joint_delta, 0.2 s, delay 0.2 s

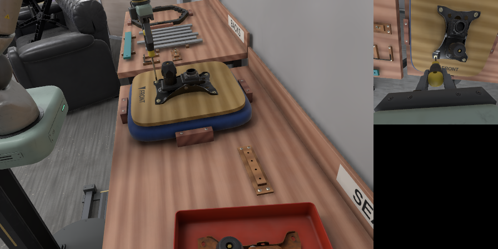R joints -9 31 37 101 -22 56 -136, 450 309 262, 0 0 -100, 20 -98 0, 31. Torso joints 557. Base. Camera 492 -770 624, 4 81 -58, 99 -13 -11

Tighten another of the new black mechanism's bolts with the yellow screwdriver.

R544525563506448503236491 B500500500
